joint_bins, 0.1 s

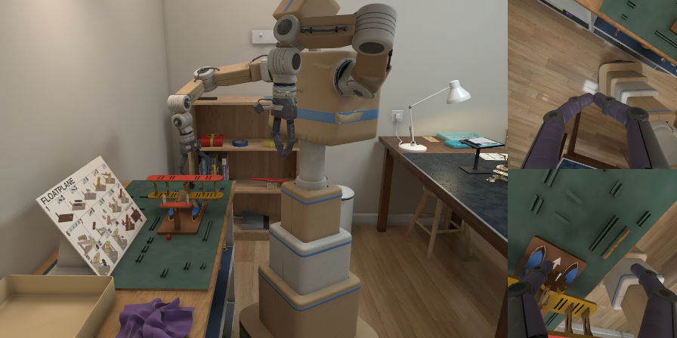R joints 81 45 -106 82 -71 8 -57, 354 -348 133, -19 11 -98, -98 -9 18, 110, tips 0 -64 146, 0 63 147. L joints 130 46 -114 115 -84 26 -115, 348 321 387, 0 0 -100, 0 -100 0, 0, tips 0 9 145, 0 -5 146. Torso joints 606. Base. Camera 891 1156 667, -45 -84 -31, -88 48 -1

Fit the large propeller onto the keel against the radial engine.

125 125 121 116 130 140 96 223 128 128 128 128 128 128 128 128 128 128 128 128 128 0 128 128 128 128 128 128 128 128 128 128
